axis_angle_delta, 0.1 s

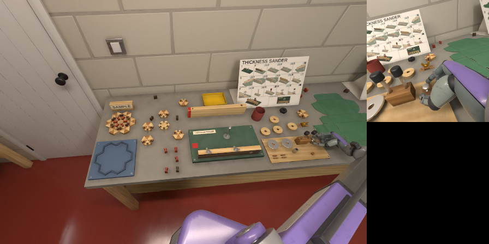R 723 -325 32, 4 77 -64, 100 -6 0, 13, tips 15 25 122, 15 70 123, 6 37 87, -9 32 78, -18 32 71. Base. Camera 27 194 829, 57 20 -80, 33 -94 0

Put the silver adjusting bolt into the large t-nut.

position: 0.0 -0.1 0.0; gripper: 1.1; thumb: 0.0 0.3 0.0; index: 0.0 -0.3 0.0; middle: 0.0 0.0 0.0; ring: 0.0 -0.1 0.0; little: 0.0 0.0 0.0
base: 0.0 0.0 0.0
